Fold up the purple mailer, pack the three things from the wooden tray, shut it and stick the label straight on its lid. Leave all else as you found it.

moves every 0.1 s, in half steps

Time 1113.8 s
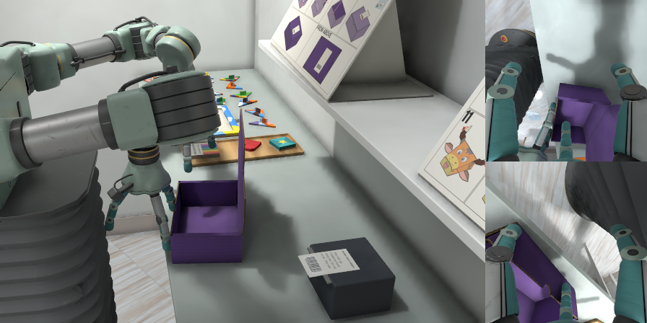C526 R454645475500600500445500584142t500418647i571541646m429541647e479559416 L466626522501600495574502568142t500582647i571459647m429459647e433576586

R512498487500488500500
R516498483500484500500
R518498482500482500500
R520498481500482500500
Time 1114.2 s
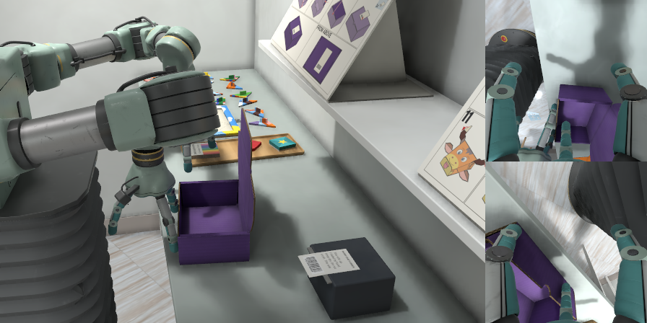C526 R456645473500600500439500579142t500418647i571541646m429541647e479558413 L466626522501600495574502568142t500582647i571459647m429459647e433576586

R518498482500482500500
R513498486500486500500
R510496488500490500500
R501492493
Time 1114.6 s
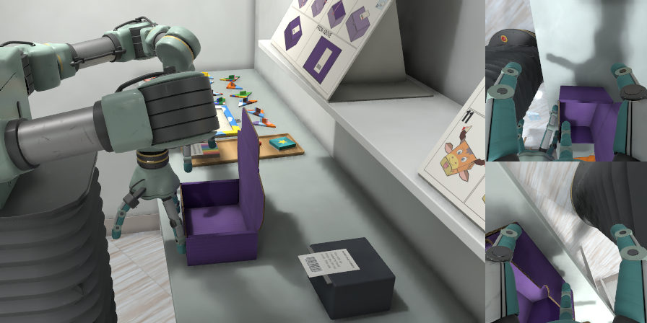C526 R458645471500600500433500574142t500418647i571541646m429541647e479558411 L466626522501600495574502568142t500582647i571459647m429459647e433576586

R492482493
R486462494
R481440494
R484418495
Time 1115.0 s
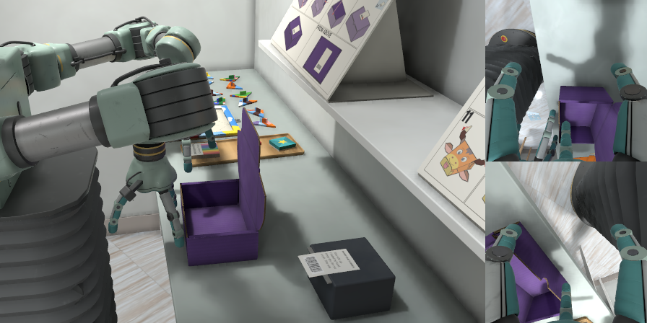C526 R457639471500600500433500574142t500418647i571541646m429541647e478555409 L466626522501600495574502568142t500582647i571459647m429459647e433576586

R489406497
R495426498
R496454497500498500500
hold
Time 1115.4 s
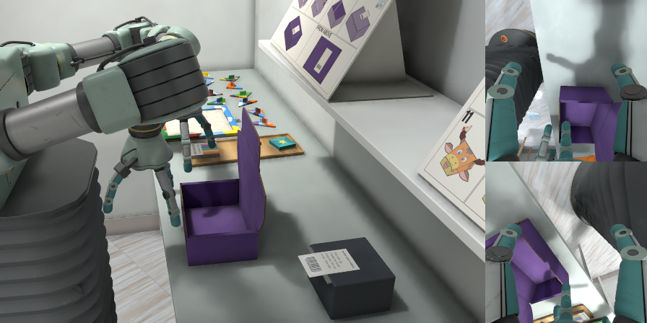C526 R456629470500600500432500574142t500418647i571541646m429541647e476547407 L466626522501600495574502568142t500582647i571459647m429459647e433576586

R499492498
hold
hold
R504496482500498500500t500504500i496498500m503498500 L492496506503496501500t500495500i496502500m503502500
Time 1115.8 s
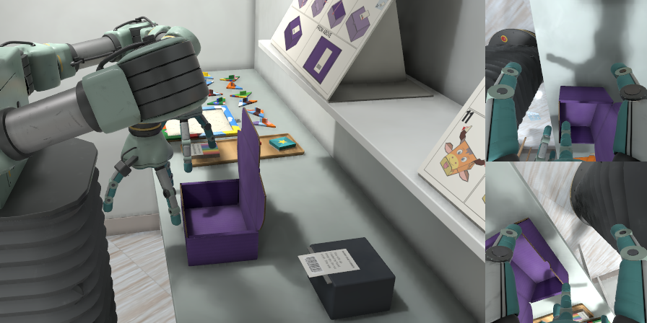C526 R456628470500600500432500573142t500418647i571541646m429541647e475546407 L466626522501600495573502568142t500582647i571459647m430459647e433576586

R512496462500496500500t500512500i489494500m510494500 L483494515503494501500t500487500i489506500m510506500
R525494431500490500500t500512500m510494500 L471492531505488502500
R536492403500486500500t500510500i490494500m509495500 L463490541505486502500t500490500i492505499m509505499
R543490382500480500500t500506500i490494500m509495500e472490371 L463490541507486501500t500494500i492505499m509505499
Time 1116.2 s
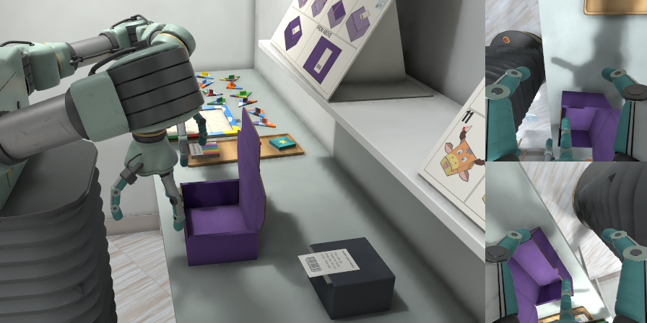C526 R460627461500600500428500570119t500432647i558534647m441534647e475546398 L462625527501600497570501572120t500567647i559466647m441466647e430576589

R549488367500478500500t500505500i490494500m509495500 L466492535505488502500t500495500i491505500m509505500
R551488362500478500500t500505500i490494500m509495500 L478494523505492502500t500496500i490506500m510506500
R553488361500478500500t500506500i490494500m509495500 Lt500494500i490506500m510506500
R552488364500478500500t500507500i490494500m509495500 Lt500493500i491505500m504502500
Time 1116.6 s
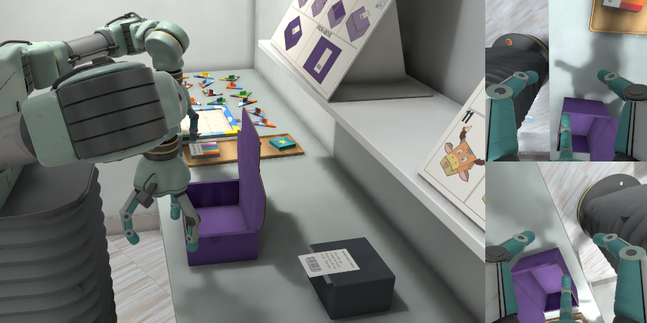C526 R468626440500600500421499561097t500439647i546526647m452528647e468545375 L459625531500600500566500575097t500561647i547473647m453473647e426575592

R547488373500480500500t500508500i490494500m509495500 Lt500492500i496502500m504503500
R538490393500482500500t500509500i490494500m510494500 Lt500492500i497501500m503502500
R528492418499486498500t500509500i490494500m510494500 Lt500501500i496502500m504503500
R517494451t500508500i489494500m511494500 Lt500493500i484509498m516509498
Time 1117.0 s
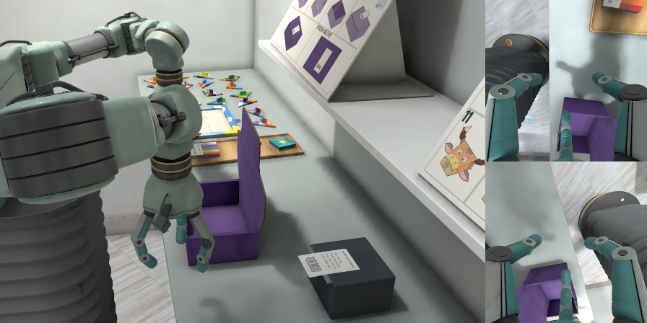C526 R475625424500600501415499553072t500450647i534520647m463521647e459547358 L459625531500600500566500575086t500555647i542475647m457475647e426575592

R508496476t500509500i490495500m511494500 Lt500498500i500501500m501500500
Rt500512500i495497500m505497500 Lt500496500i504498500
Rt500512500i497498500m505497500
Rt500513500m504498500
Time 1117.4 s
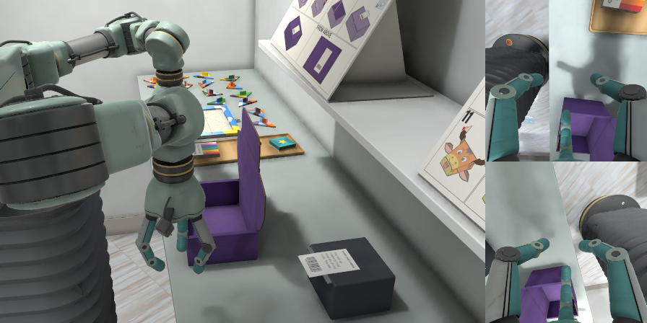C526 R476625422500600500415500552051t500463647i527516647m471517647e457547356 L459625531500600500566500575083t500551647i543476647m458475647e426575592

Rt500506498i491495497m511494497
Rt500503500i499500500m502499500
Rt500502500m499500500
R498498501
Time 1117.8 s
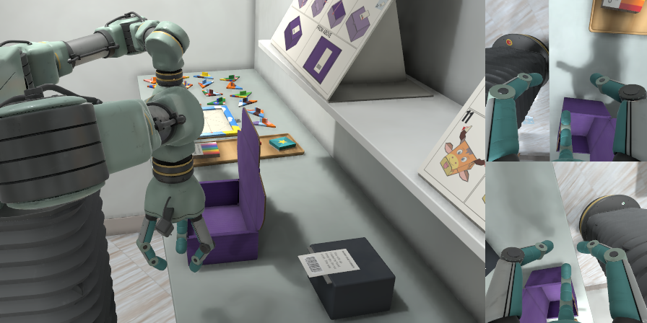C526 R475625422500600500415500552043t500469647i525515646m475514647e457547356 L459625531500600500566500575084t500550647i543475647m457475647e426575592

L498498501
Ri501500500
R498498501
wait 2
B504500502
B514501508
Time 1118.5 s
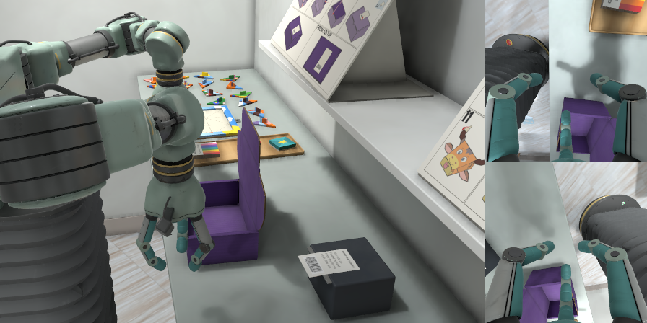C526 R476625422500600500415500552044t500470647i526515647m474515647e458547357 L459625531500600500566500575084t500550647i543475647m457475647e426575592

B527502515
B538502521
B542502523
B539502522
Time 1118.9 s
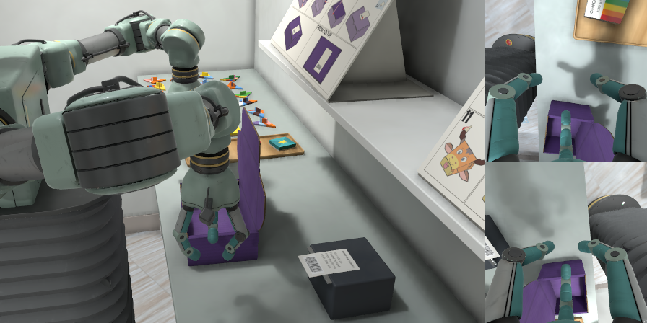C526 R491625431500600500412500548044t500470647i526515647m474515647e476547364 L469625538500600500562500578084t500550647i543475647m457475647e432575597

R495494498500500500500 B530502517
B515501509
R487492497
hold
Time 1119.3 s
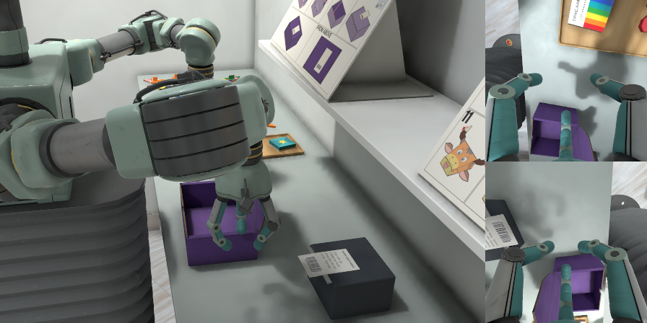C526 R500625436500600500411500545044t500470647i526515647m474515647e487547369 L474625543500600500560500580084t500550647i543475647m457475647e435574601

hold
hold
hold
hold
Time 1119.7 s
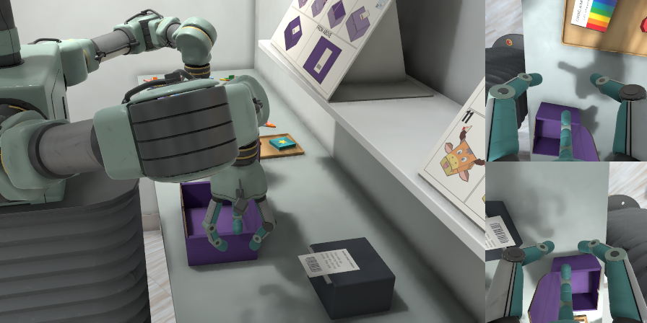C526 R499625436500600500411500545044t500470647i526515647m474515647e487547369 L474625543500600500560500580084t500550647i543475647m457475647e435575601

hold
hold
hold
hold
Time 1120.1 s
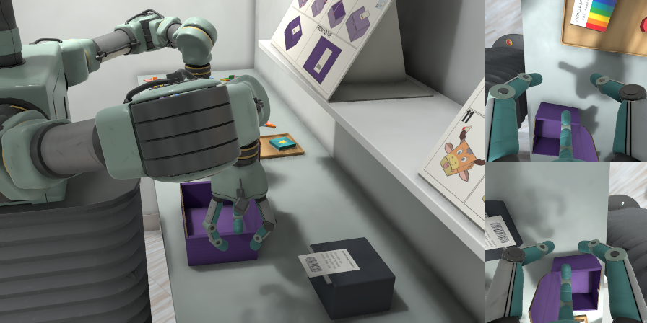C526 R499625436500600500411500545044t500470647i526515647m474515647e487547369 L474625543500600500560500580084t500550647i543475647m457475647e436575601

hold
L496504513500504500500t500507500i506496500m493497500
L491510531500510500500t500509500i508495500m492495500
L486520561500516500500i507496500m493496500
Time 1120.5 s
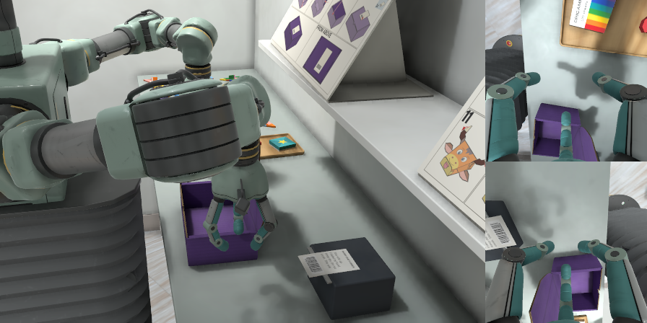C526 R500625436500600500411500545044t500470647i526515647m474515647e487547369 L474625544500600500561500579095t500556647i548472647m452473647e434575602

L481530586500524500500
L479538608500530500500
L478542619500534500500
L476544620500534500500
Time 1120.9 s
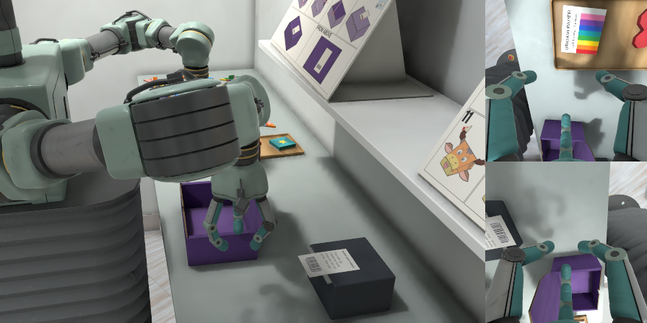C526 R499625436500600500411500545044t500470647i526515647m474515647e487547369 L471631559500600500572500570102t500559647i551471647m449471647e421577608

L476542616500532500500
L479534596502526499500
L484526573502520499500
L491514543
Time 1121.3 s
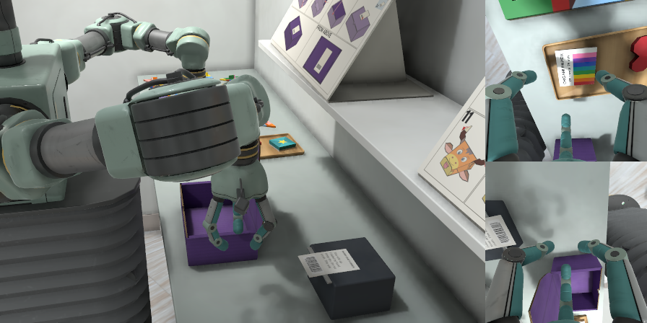C526 R499625436500600500411500545044t500470647i526515647m474515647e487547369 L468637575500600500581501558102t500559647i551471647m449471647e408578612

L495506521
hold
L498498501500502500500
hold
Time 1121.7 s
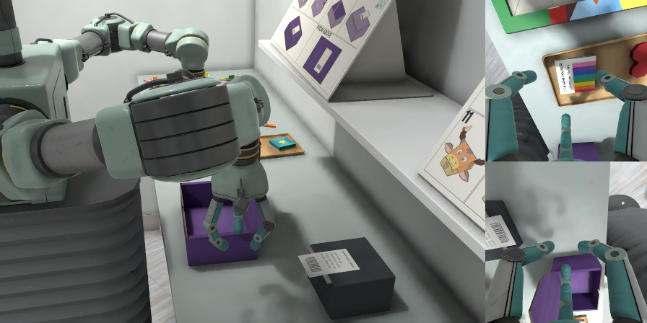C526 R499625436500600500411500545044t500470647i526515647m474515647e487547369 L467638578500600500583500556102t500559647i551471647m449471647e406579612

hold
hold
L502500499500490500500t500501500i501499500m498499500
L503504501500480500500
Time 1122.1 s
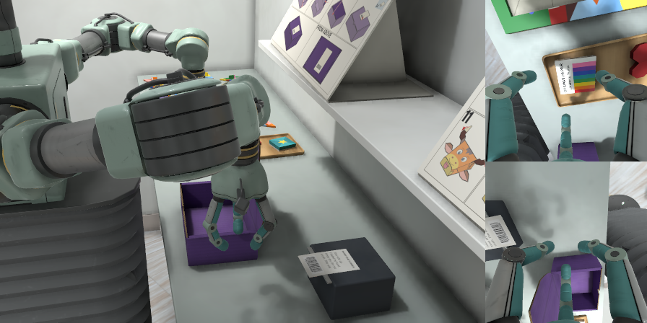C526 R499625436500600500411500545044t500470647i526515647m474515647e487547369 L468638578500600500582500557103t500560647i551470647m449470647e406579612

L508508503500466500500
L511512503502454499500i501500500
L513514504502448499500
L513516504502444499500
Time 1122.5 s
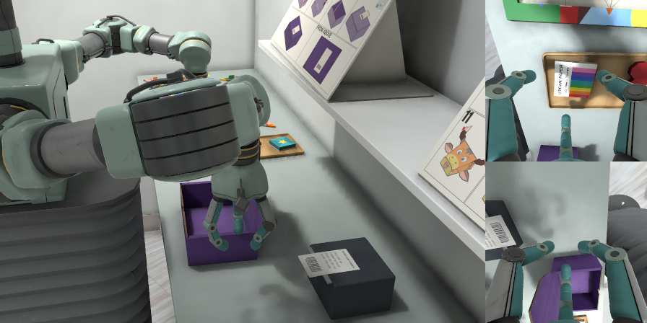C526 R499625436500600500411500545044t500470647i526515647m474515647e487547369 L469640579500600500567500575104t500560647i552470647m448470647e407580612

L513516504500442500500
L514516506500442500500
L512514505500450500500
L509512504499460498500
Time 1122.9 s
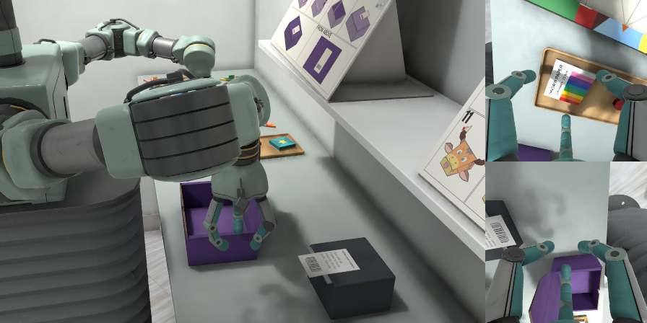C526 R499625436500600500411500545044t500470647i526515647m474515647e487547369 L472643580500600500542500591104t500560647i552470647m448470647e409582611

L504514503500474500500
L500518500
L499518498
L499518498
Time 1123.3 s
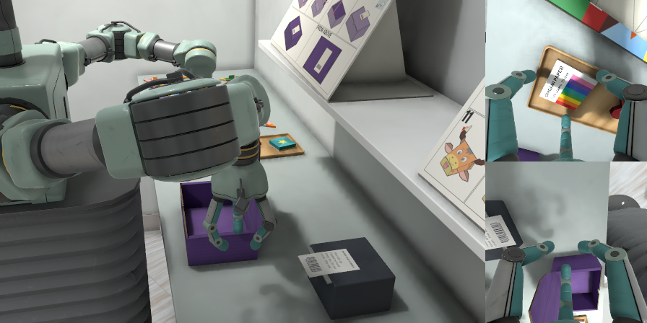C526 R499625436500600500411500545044t500470647i526515647m474515647e487547369 L472646580499600500534500594104t500560647i552470647m448470647e409584611

L499512498
L499508498
hold
hold
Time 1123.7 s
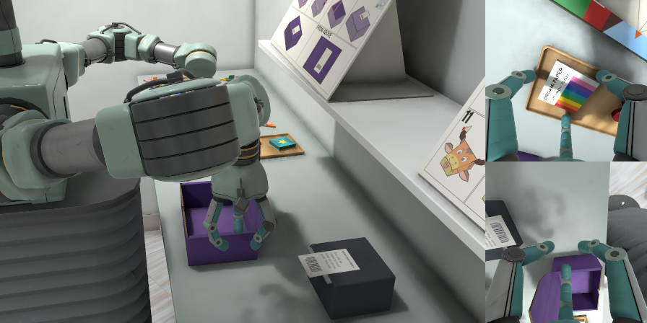C526 R499625436500600500411500545044t500470647i526515647m474515647e487547369 L472648580500600500534500594104t500560647i552470647m448470647e409585611

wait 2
L505498497
L512498496
L519498493
L523496493
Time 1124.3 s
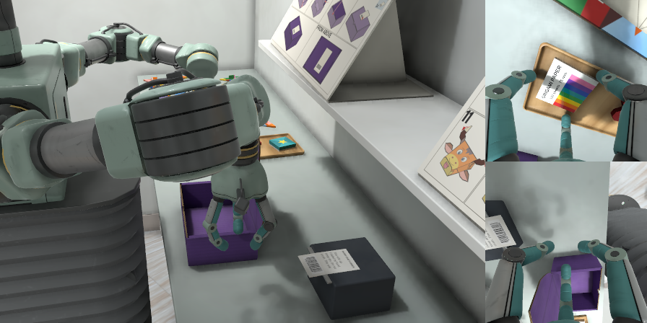C526 R499625436500600500411500545044t500470647i526515647m474515647e487547369 L474648580499600500534500594105t500560647i553470647m448470647e411585611

L527496491
L527496491
L525498492
L521496494
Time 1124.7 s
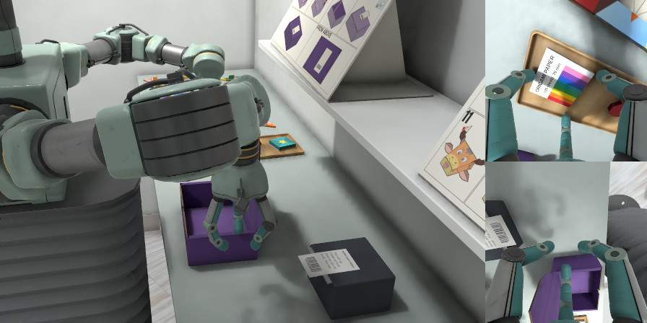C526 R499625436500600500411500545044t500470647i526515647m474515647e487547369 L478648579499600500534500594105t500560647i553470647m448470647e415585610

L509494495
L499490498
L489484501
L486476503
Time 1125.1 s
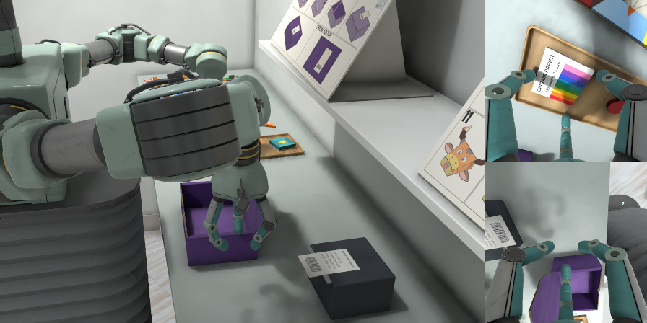C526 R499625436500600500411500545044t500470647i526515647m474515647e487547369 L479647578499600500534500594105t500560647i553470647m448470647e416585609

L487470502
L491468500e495482503
L495476498e501482502
L497484499e500490500
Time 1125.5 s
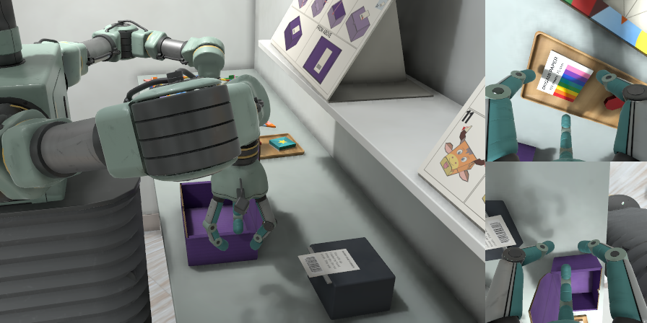C526 R499625436500600500411500545044t500470647i526515647m474515647e487547369 L477643579500600500534500594105t500560647i553470647m448470647e414583610

Le503494501
hold
hold
hold
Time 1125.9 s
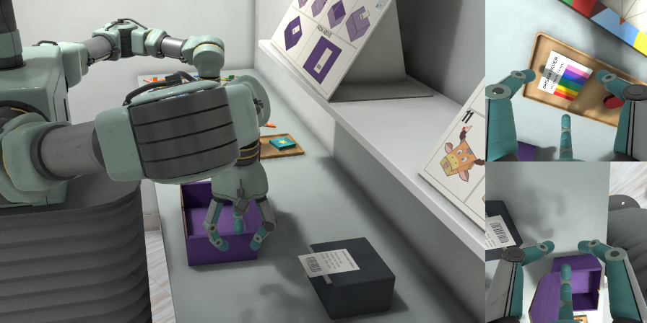C526 R499625436500600500411500545044t500470647i526515647m474515647e486548369 L477643579500600500534500594105t500560647i553470647m448470647e414582610

hold
L496500500500494500500
L490504503500488500500
L488506506500484500500
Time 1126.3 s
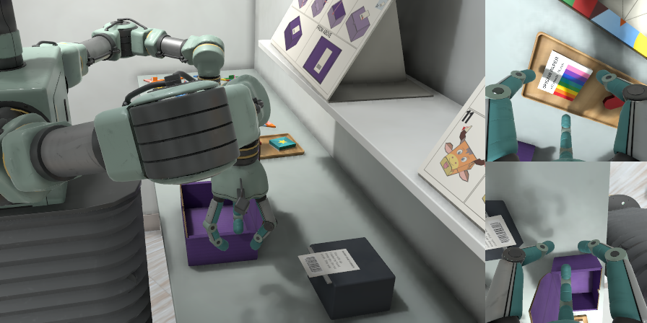C526 R499625436500600500411500545044t500470647i526515647m474515647e486548369 L477643579500600500532500595105t500560647i553470647m448470647e414582610

L486508507500482500500
L489512505
L494518501
L497520499
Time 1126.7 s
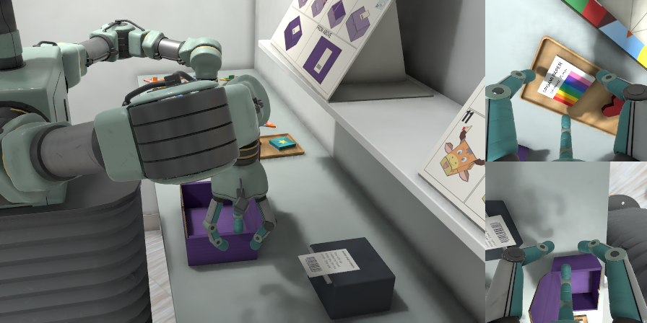C526 R499625436500600500411500545044t500470647i526515647m474515647e486548369 L475645580500600500525500597105t500560647i553470647m448470647e412583611

L499518498
L499512498
L499508498
hold
